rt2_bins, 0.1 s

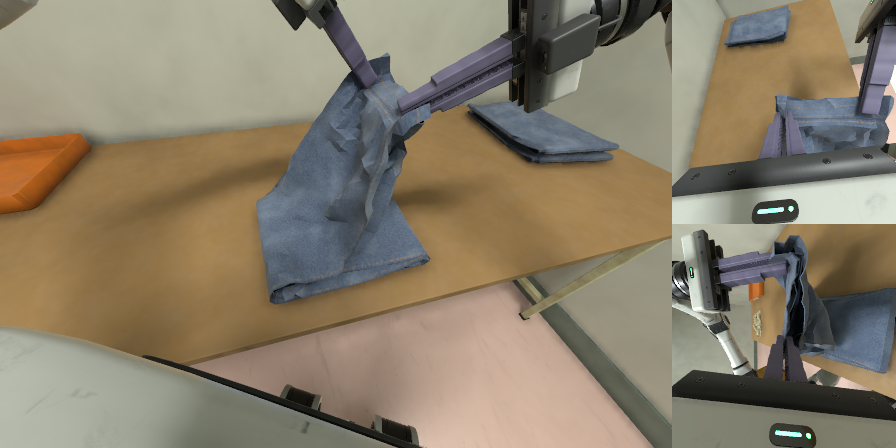R 463 7 1070, -21 84 -50, 12 -49 -87, 5. L 578 85 1072, 41 -51 -76, -83 -55 -8, 7. Base. Head 15 48. Camera 146 21 1184, 65 17 -74, 26 -97 0

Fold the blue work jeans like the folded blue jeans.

0 122 139 137 125 127 126 255 122 139 136 126 125 129 243 128 128 128 128 128
